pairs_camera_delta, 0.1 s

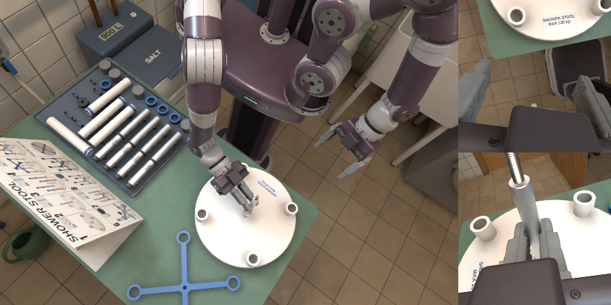R 61 148 871, 61 78 10, -71 60 -36, 15. L 278 17 831, -44 56 71, -52 -80 31, 94. Base. Camera 968, 10 -42 -90

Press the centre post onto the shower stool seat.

R: position x=-2 y=+6 z=+13 rotation rx=+0.0 ry=+0.0 rz=+0.1 grip=-15 | L: position x=+0 y=+0 z=+0 rotation rx=+0.0 ry=+0.1 rz=+0.0 | base forward=+0 left=+0 turn_left=+0.0
